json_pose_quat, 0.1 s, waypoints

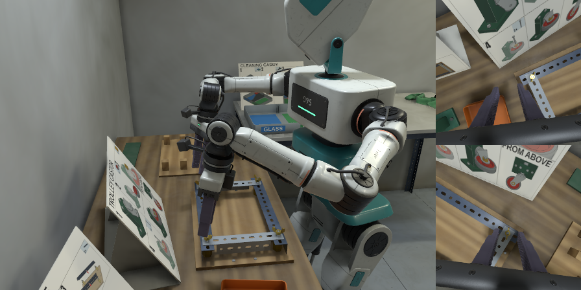R 473 -122 133, 20 4 -98, 16 -99 0, 43. L 570 247 171, 15 -9 -98, -51 -86 0, 43. Base. Camera 797 987 728, -30 -86 -41, -94 34 -2
{"right": {"position": [0.473, -0.122, 0.133], "rotation": [0.010, -0.992, -0.079, -0.100], "gripper": 0.043}, "left": {"position": [0.570, 0.247, 0.171], "rotation": [0.024, 0.961, -0.261, 0.087], "gripper": 0.043}, "base": [0.000, 0.000, 0.000]}

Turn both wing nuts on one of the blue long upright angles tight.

{"right": {"position": [0.472, -0.122, 0.105], "rotation": [0.000, -0.999, -0.047, -0.006]}, "left": {"position": [0.554, 0.194, 0.125], "rotation": [0.011, 0.914, -0.404, 0.028]}}
